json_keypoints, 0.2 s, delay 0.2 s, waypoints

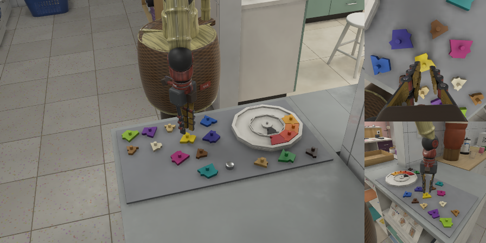R 448 -286 70, 0 1 -100, 27 -96 -1, 22. Base. Camera 1355 -893 922, -67 44 -60, 58 81 -6
{"arm": {"points": [447.8, -287.5, 189.9, 442.4, -266.2, 70.1, 453.7, -306.5, 69.8]}, "base": [0.0, 0.0, 0.000]}

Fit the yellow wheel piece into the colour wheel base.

{"arm": {"points": [447.0, -286.2, 186.1, 442.0, -265.7, 66.1, 453.7, -305.8, 66.1]}, "base": [0.7, 0.1, 0.000]}
